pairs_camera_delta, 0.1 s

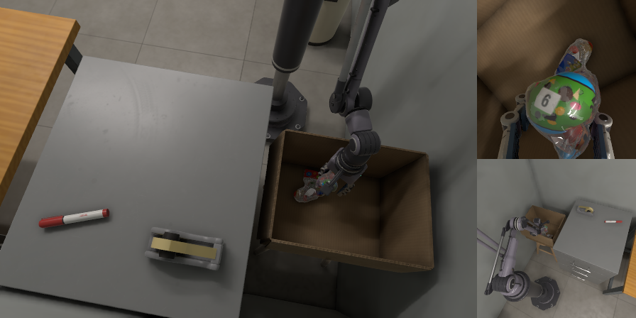R 269 69 812, 1 43 90, -72 -63 31, 54. Camera 1357, 3 -32 -95

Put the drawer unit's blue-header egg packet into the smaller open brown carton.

position x=+2 y=-3 z=-4 rotation rx=+0.4 ry=-1.4 rz=-4.0 grip=+5
